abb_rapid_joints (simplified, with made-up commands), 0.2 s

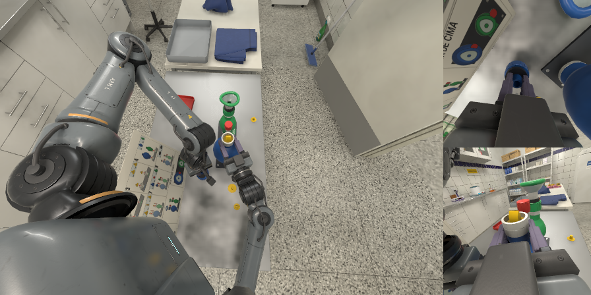R joints -3 -6 -33 101 -39 -13 3, 383 224 953, 33 94 0, 94 -33 0, 47. L joints 85 53 -121 139 -68 -28 -113, 244 233 818, 0 0 -100, 97 -24 0, 20. Torso joints 398. Base. Head 49 67. Camera 198 44 1507, 25 29 -92, 76 -65 0
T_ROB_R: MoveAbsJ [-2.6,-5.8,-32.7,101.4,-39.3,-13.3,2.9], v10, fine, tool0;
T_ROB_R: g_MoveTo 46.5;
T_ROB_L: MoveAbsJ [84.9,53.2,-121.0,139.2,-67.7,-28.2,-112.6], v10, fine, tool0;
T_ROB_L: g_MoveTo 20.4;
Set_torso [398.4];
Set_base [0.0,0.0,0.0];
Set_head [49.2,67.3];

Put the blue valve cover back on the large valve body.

T_ROB_R: MoveAbsJ [-2.6,-5.8,-32.8,101.4,-39.2,-13.3,2.7], v10, fine, tool0;
T_ROB_R: g_MoveTo 36.5;
T_ROB_L: MoveAbsJ [91.1,57.5,-118.2,142.8,-72.4,-21.2,-111.9], v300, fine, tool0;
T_ROB_L: g_MoveTo 0.3;
Set_head [49.1,67.3];
